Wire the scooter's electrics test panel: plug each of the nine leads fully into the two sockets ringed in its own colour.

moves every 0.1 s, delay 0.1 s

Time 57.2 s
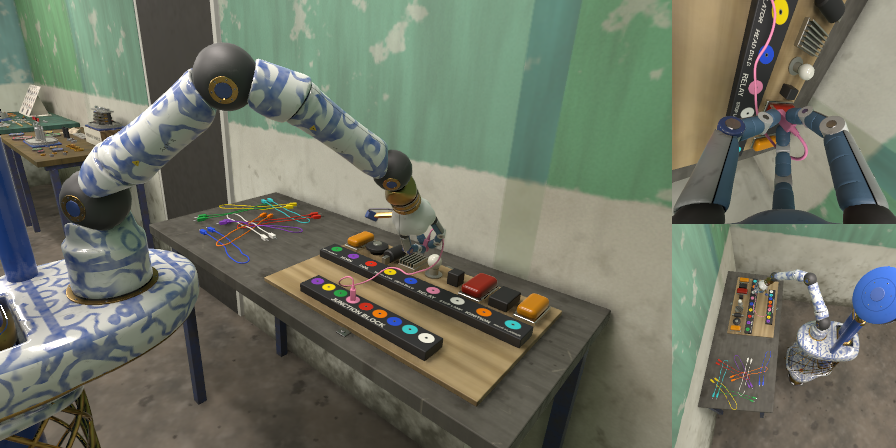C522 R553598476541578547562438548010t500487646i512504646m488505646e460506422

R512536506498497491500
R504532503
R500525502
R499518500500500500500
R499510500
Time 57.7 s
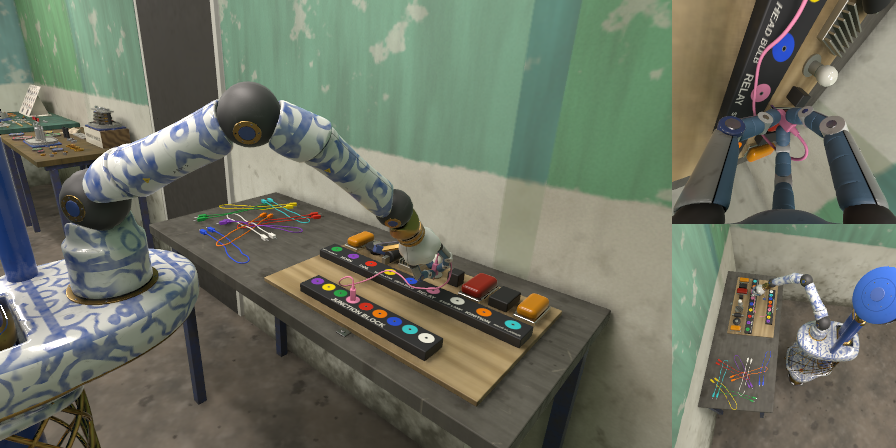C522 R558614478547575547553433553010t500487646i512504646m488505646e469520419

hold
hold
hold
R499505499503500496500
R499509498506500493500
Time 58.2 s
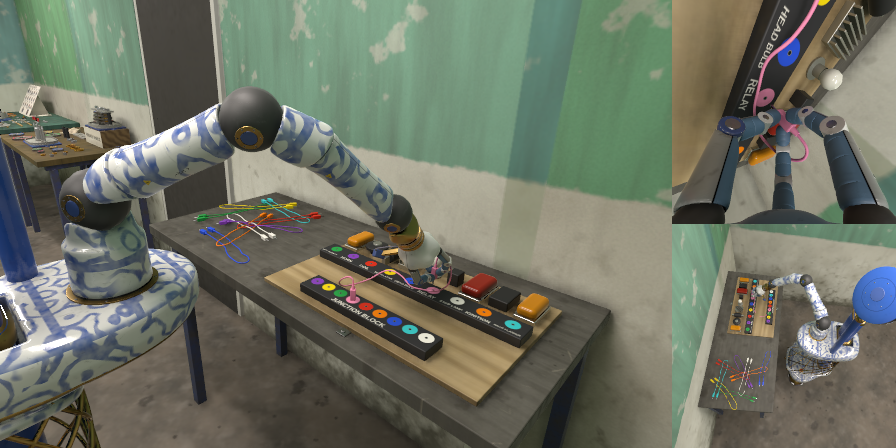C522 R558615478548574547552433552010t500487646i512504646m488505646e469521419

R500509497505500494500
R500507499
R499506501
R499505500
R500506500
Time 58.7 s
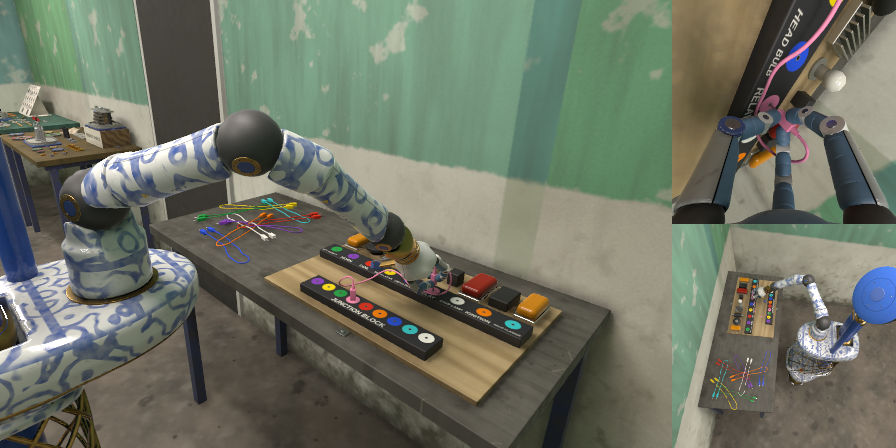C522 R558619478552568551548427549010t500487646i512504646m488505646e470528410

R500506500
R500505500
hold
hold
hold
